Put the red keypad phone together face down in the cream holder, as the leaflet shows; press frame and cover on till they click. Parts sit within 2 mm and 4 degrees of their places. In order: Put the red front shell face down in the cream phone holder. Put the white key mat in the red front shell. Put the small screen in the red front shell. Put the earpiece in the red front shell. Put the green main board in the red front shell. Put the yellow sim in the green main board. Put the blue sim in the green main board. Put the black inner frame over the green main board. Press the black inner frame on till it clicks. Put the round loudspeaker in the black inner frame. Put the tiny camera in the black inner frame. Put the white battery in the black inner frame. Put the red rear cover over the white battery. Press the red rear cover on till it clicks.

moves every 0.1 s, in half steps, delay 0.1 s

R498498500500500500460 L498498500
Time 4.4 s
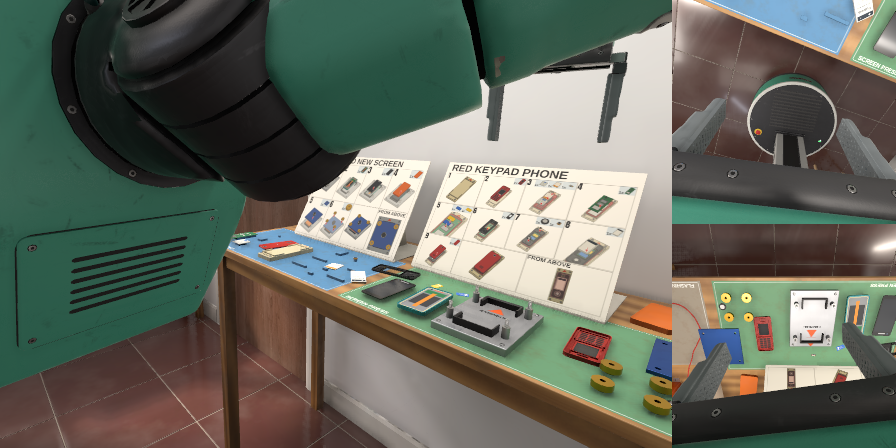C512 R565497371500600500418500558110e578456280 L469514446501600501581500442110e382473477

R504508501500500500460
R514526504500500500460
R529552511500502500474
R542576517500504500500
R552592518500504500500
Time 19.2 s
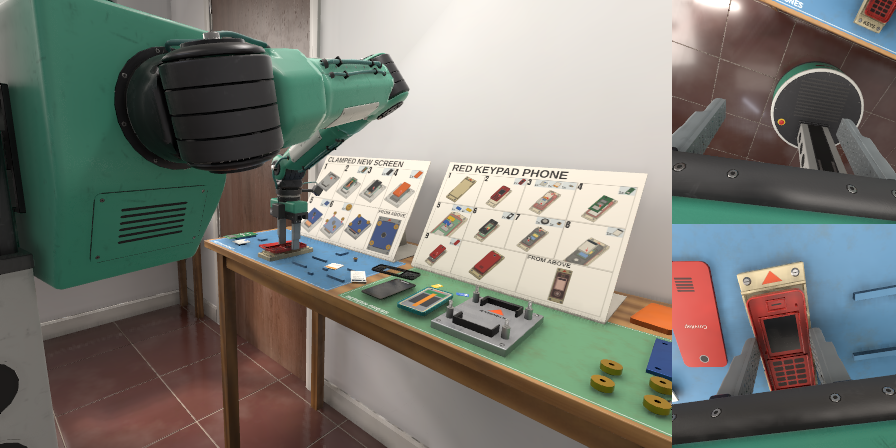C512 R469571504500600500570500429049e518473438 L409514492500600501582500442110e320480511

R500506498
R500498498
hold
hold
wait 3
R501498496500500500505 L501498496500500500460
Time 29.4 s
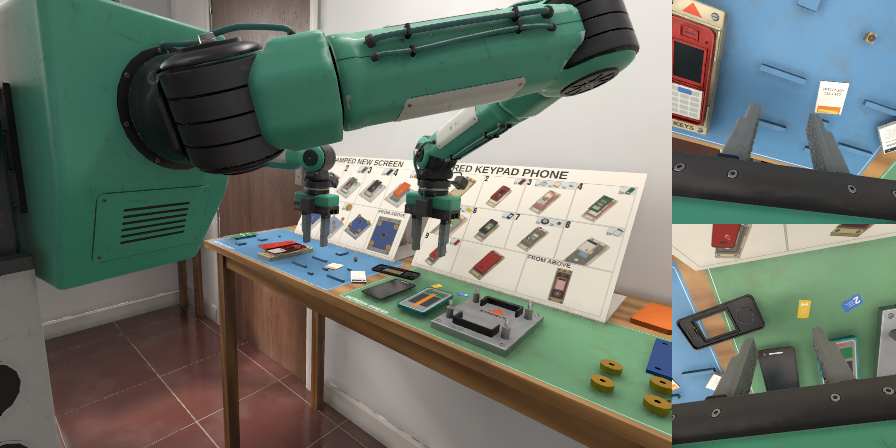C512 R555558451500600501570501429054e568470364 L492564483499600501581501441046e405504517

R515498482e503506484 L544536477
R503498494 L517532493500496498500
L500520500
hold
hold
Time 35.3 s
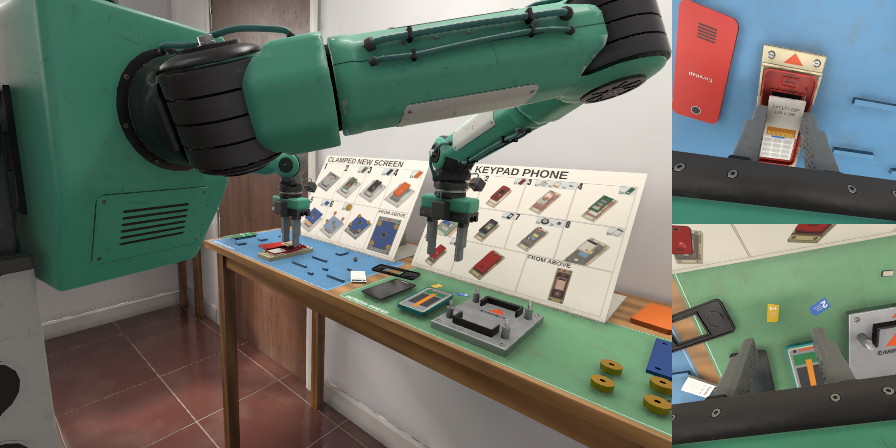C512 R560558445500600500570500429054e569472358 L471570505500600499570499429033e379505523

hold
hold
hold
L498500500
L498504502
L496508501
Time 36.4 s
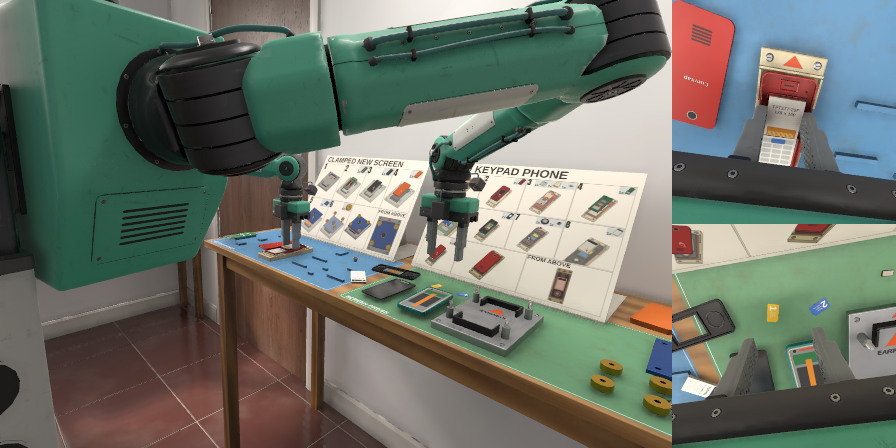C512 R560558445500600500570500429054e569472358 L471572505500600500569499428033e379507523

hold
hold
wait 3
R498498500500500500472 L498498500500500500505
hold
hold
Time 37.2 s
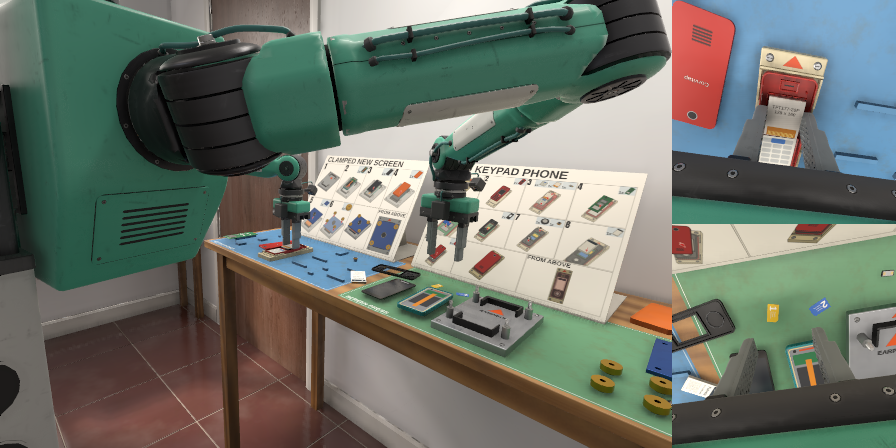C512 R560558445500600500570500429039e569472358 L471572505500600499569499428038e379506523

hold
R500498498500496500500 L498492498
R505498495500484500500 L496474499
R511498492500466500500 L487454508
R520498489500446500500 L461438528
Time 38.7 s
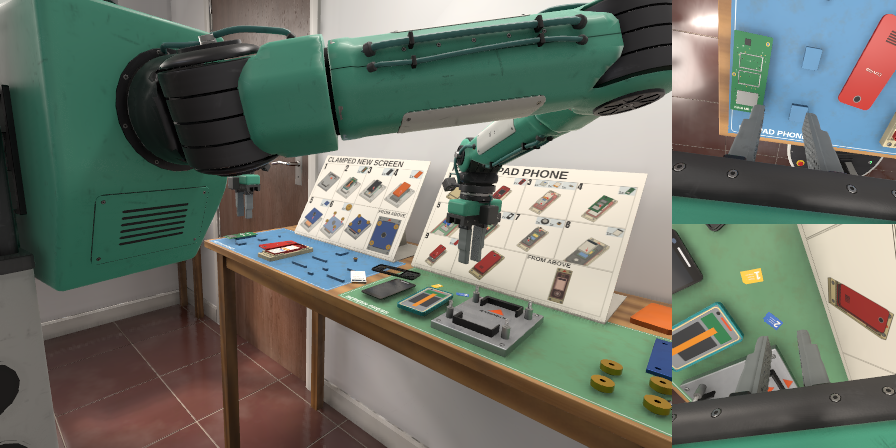C512 R573558440500600500578500562026e570477350 L427558540500600499569500428038e335497518

R518500489500422500500 L468498521
R520502489500420500500 L486498510
R520502489500420500500e501504496 L496498501
R520502489500422500500e500502498
R522500489500422500500e500504498
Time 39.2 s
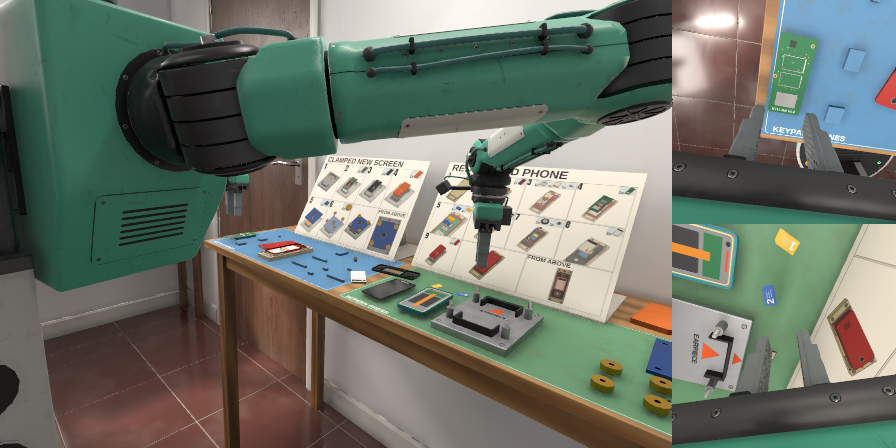C512 R578559438500600500524500597026e570479348 L422558544500600500569500428038e332497517

R522502487500422500500e501506496
R522504487500424500500 L500498498500500498500
R522506489500428500500
R520508489500438500500
R513512492500460500500 L498498500
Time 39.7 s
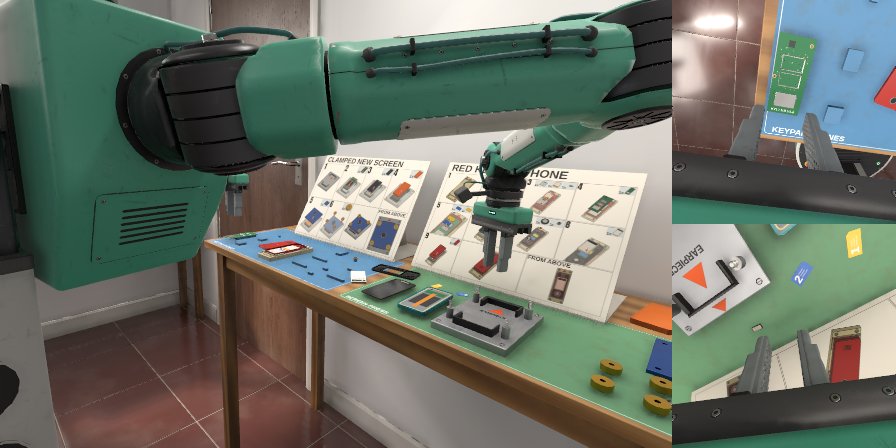C512 R585561435500600500450500587026e570481346 L422558544500600500569500428038e332497517

R505514497500480500500
hold
hold
R498498498
hold
hold
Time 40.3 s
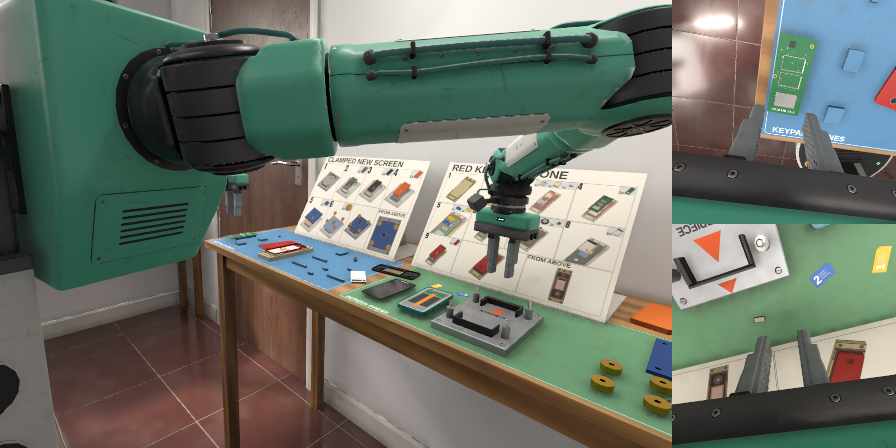C512 R586563434500600500439500579026e570482346 L422558544500600500569500428038e332497517

hold
R500498498
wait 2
R503494482
R507494469
R508522463500498500500
R505552466e500514488
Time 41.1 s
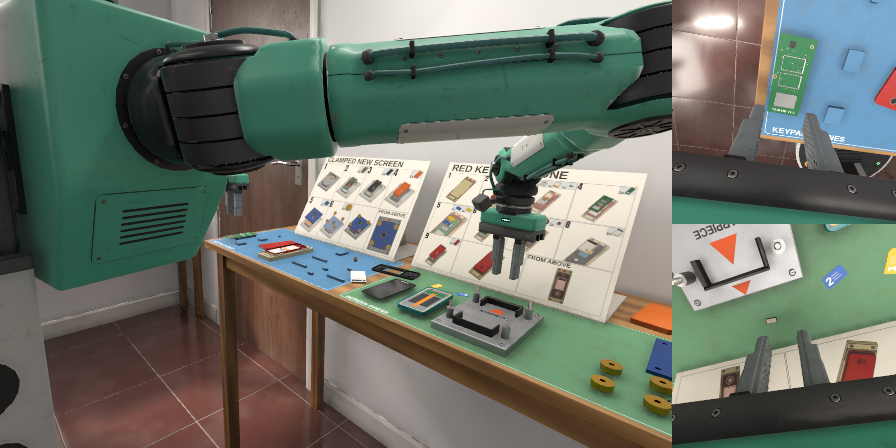C512 R587563430500600500439500579026e570482343 L422558544500600500569500428038e332497517

R504554478
R501536494
R498516500
hold
R498498498
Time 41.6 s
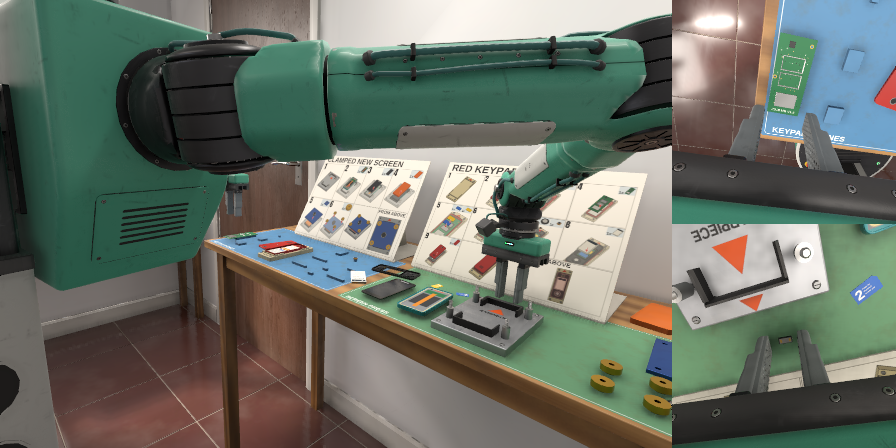C512 R588573427499600499438500579026e570485342 L422558544500600500569500428038e332497517

hold
hold
R498502500
R498508500
R498510500
R498508500
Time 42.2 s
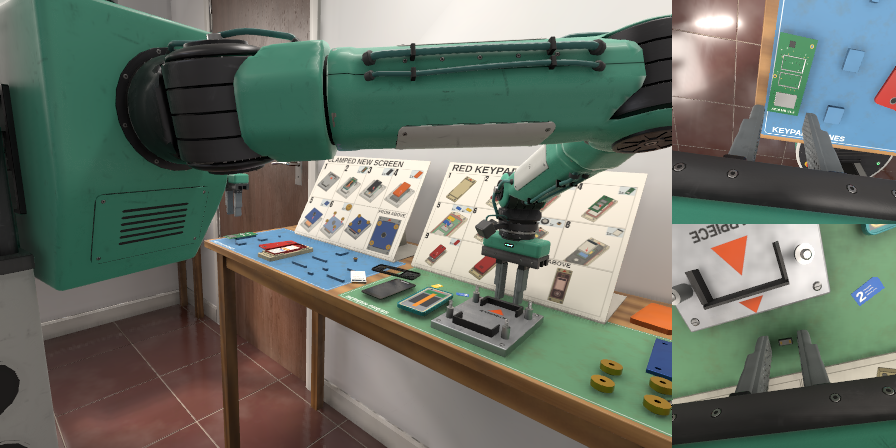C512 R588574427499600500438500579026e570486342 L422558544500600500569500428038e332497517

R498508500
R498510498
R498498498
hold
hold
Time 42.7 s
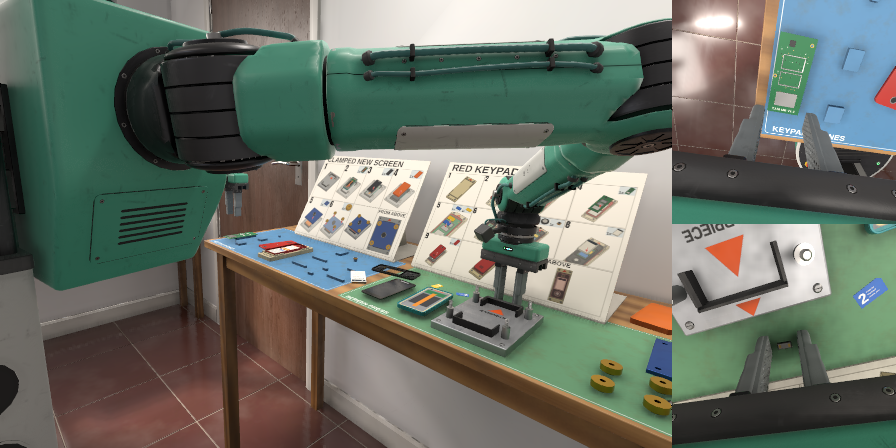C512 R588576427500600500438500579026e570486342 L421558544500600500569500428038e332497517

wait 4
R500500498
hold
hold
R498500498500500498485
hold
R500500498500500500500
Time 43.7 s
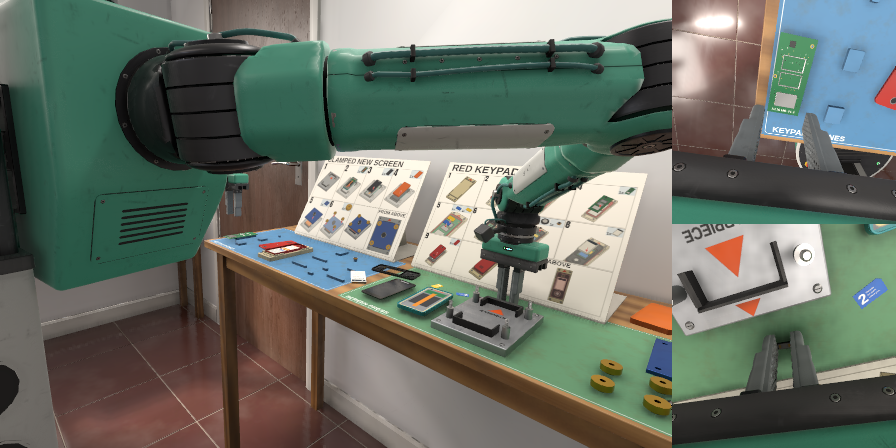C512 R588576427500600500438500578013e570486342 L422558544500600500569500428038e332497517

R500500498500500500497
R498488500500500500497
R496466501
R481440515
R459422538500498500500
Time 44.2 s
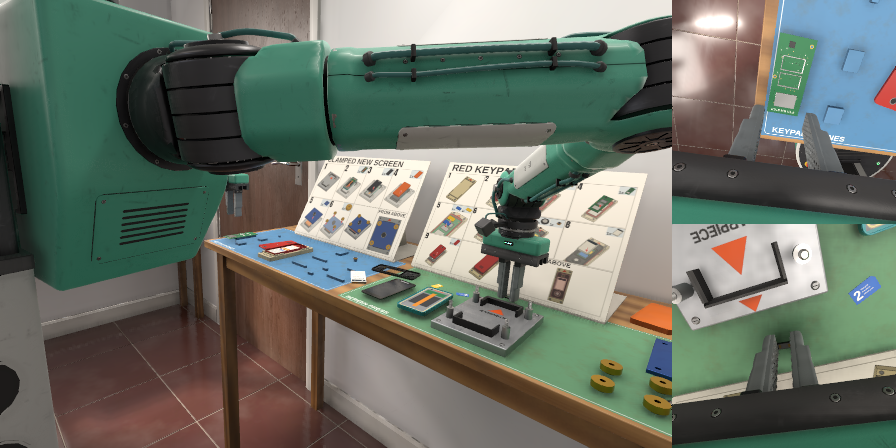C512 R587571427500600500438500579013e570485341 L422558544500600500569500428038e332497517

R438430561
R420456578500498500500e501472571
R411480585500498500500
R409492587500496500500
R409498587
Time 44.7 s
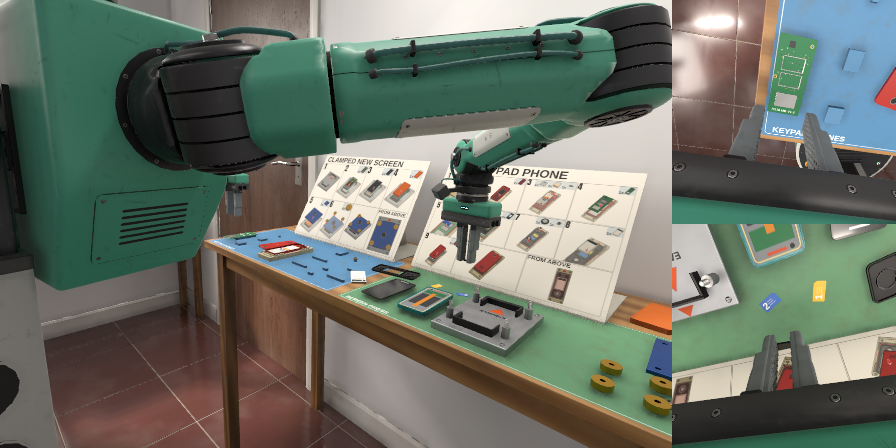C512 R566559448500600499436501577013e570479359 L422558544500600500569500428038e332497517

R409498587502498500500e485494603
R407498586502496500500e479492604
R405500584e473494605
R404500582500496500500
R400498577
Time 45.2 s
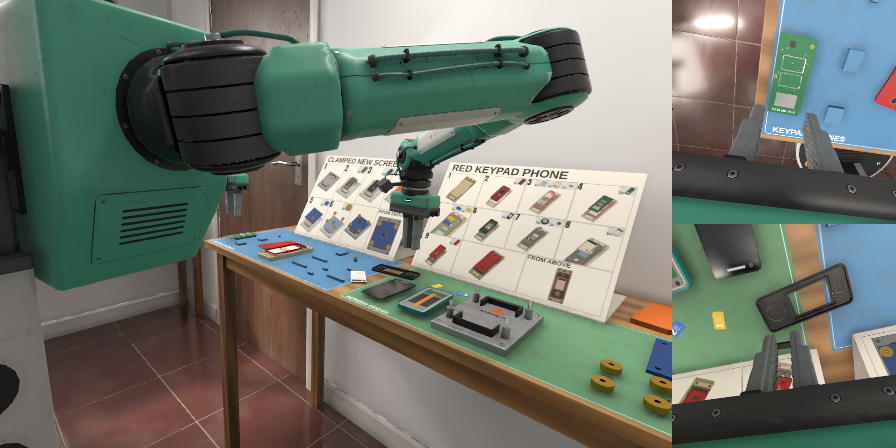C512 R544559469500600499434501575013e566477380 L422558544500600500569500428038e332497517

R397498573502496500500
R394498566e455502590
R392498564502498500500e449500589
R391498561502496500500e443502588
R389500557
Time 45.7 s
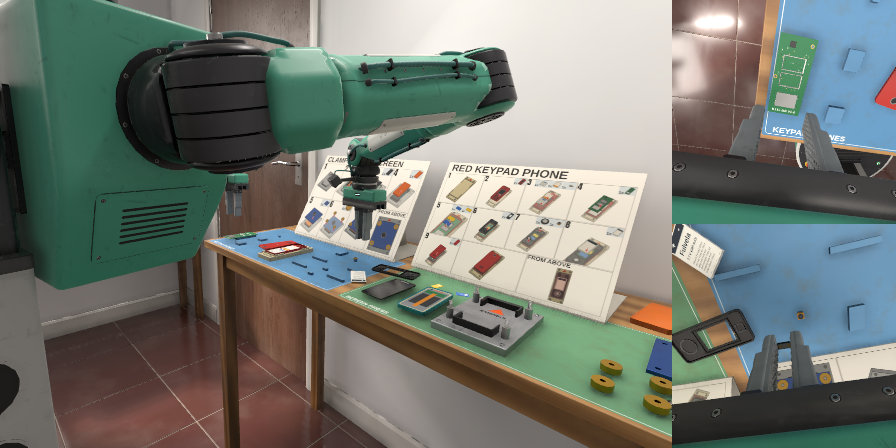C512 R516559488501600500432501574013e554477405 L421558544500600500569500428038e332497517

R389498557500498500500
R389500557500498500500
R389504557502496500500
R396516552e422522570
R409528546e423524563
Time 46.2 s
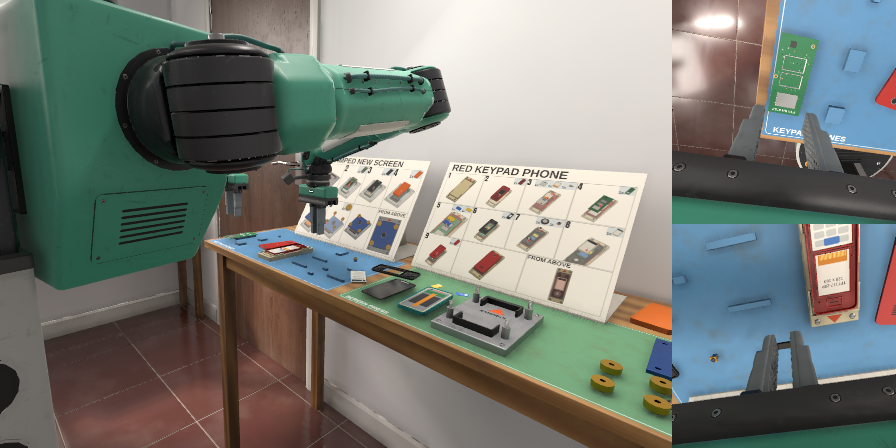C512 R484561506501600500430501571013e532480430 L421558544500600500569499428038e332497517

R436538532
R469536515
R493526503502498500500
hold
hold
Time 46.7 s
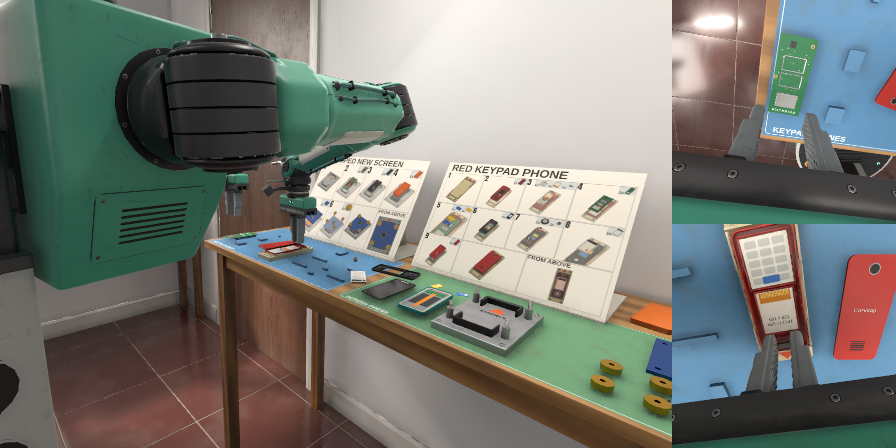C512 R475569511501600500430500571013e524485436 L422558544500600500569499428038e332497517

R501496496500500500500
hold
R500498498
R502500500
R502502498500502502500
R500504498
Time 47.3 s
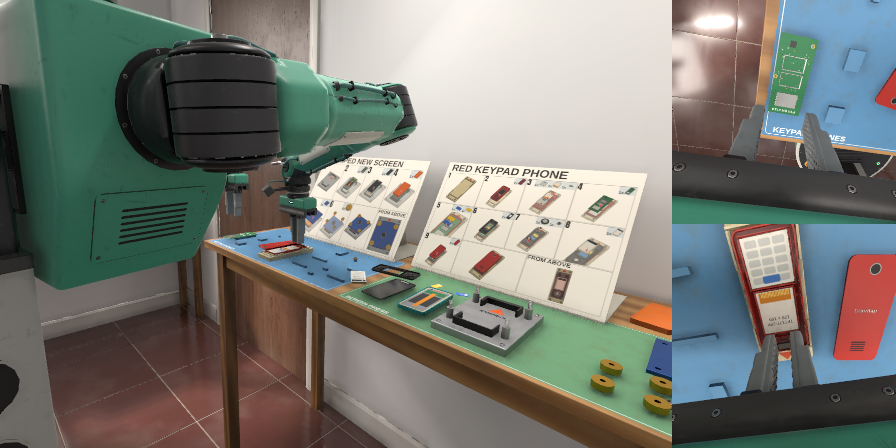C512 R475569511501600500430500571013e524485437 L421558544500600500569499428038e332497517

R500504498500500500500
R501506496
R501504496
hold
hold
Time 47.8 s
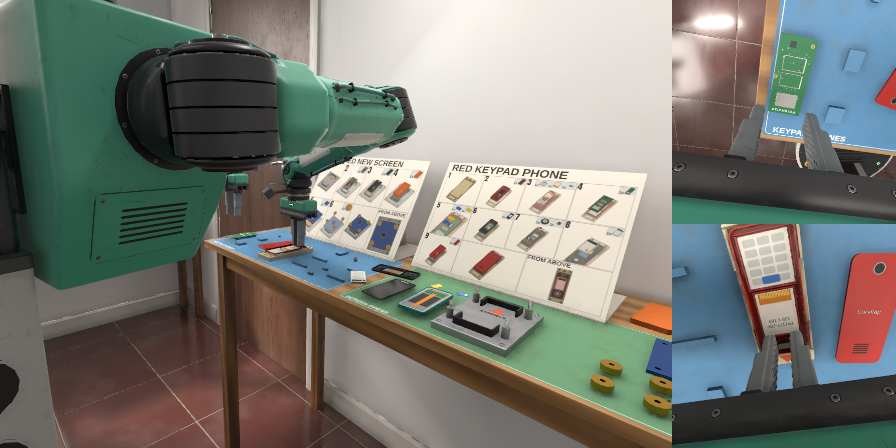C512 R475571511500600500430500571013e524487437 L421558544500600500569499428038e332497517

hold
hold
hold
R503498496
hold
R501498496
hold
hold
R500498498
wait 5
R500498498500500500540
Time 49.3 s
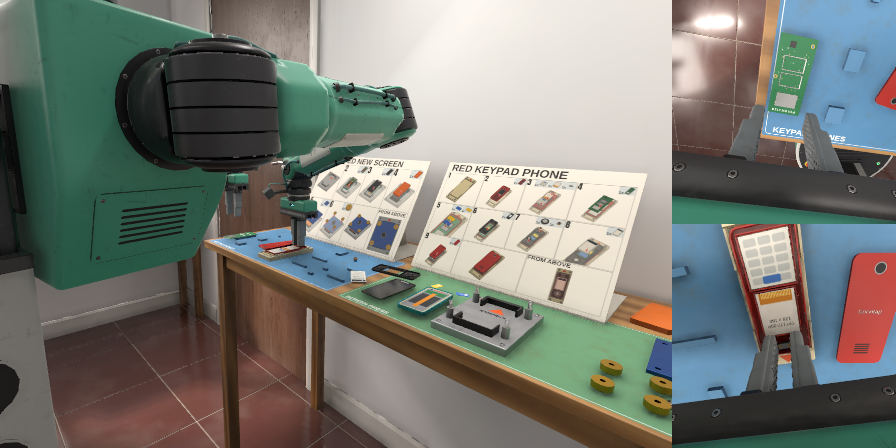C512 R475571511500600500430500571013e524487437 L421558544500600500569499428038e332497517

R500498498500500500540
R500498498500500500532
hold
hold
hold
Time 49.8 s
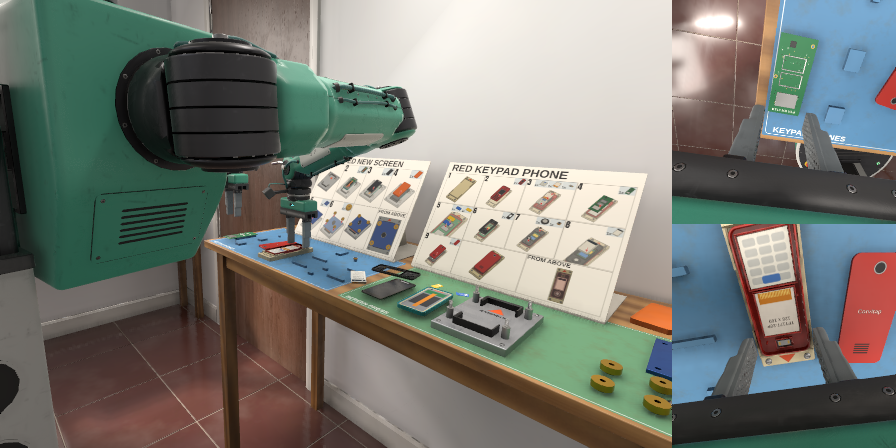C512 R475571511500600499430501571056e524487437 L421558544500600500569499428038e332497517

R501494496
R501490496
R500486498
R500486498
R500486498
R501486496
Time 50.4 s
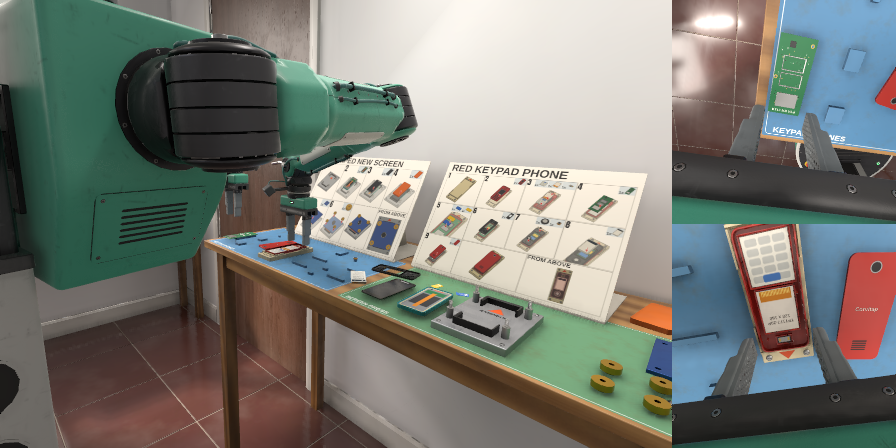C512 R475568511500600499430501571056e524485436 L421558544500600500569499428038e332497517

R501488496
R500492498
hold
hold
hold
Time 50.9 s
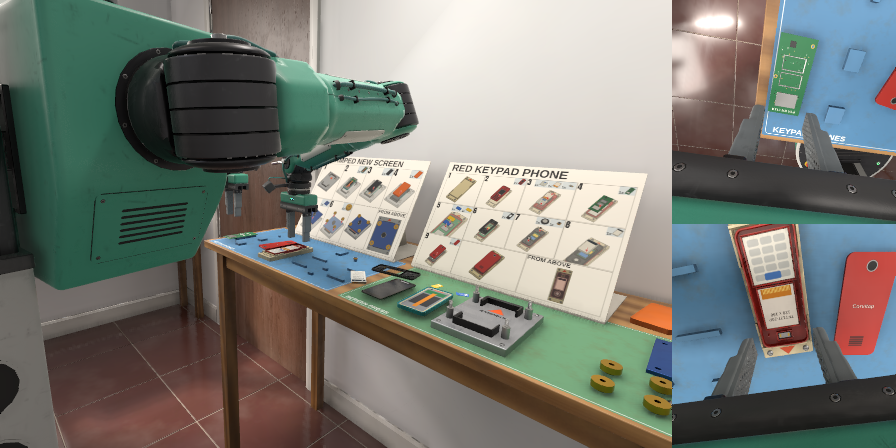C512 R475567511500600499430501571056e524484436 L421558544500600500569499428038e332497517

R503478492 L508512499500500500518
R512460486 L514528500
R544456465 L520548501500502500500
R575464439 L520558501
R591476426 L514550500502502500500
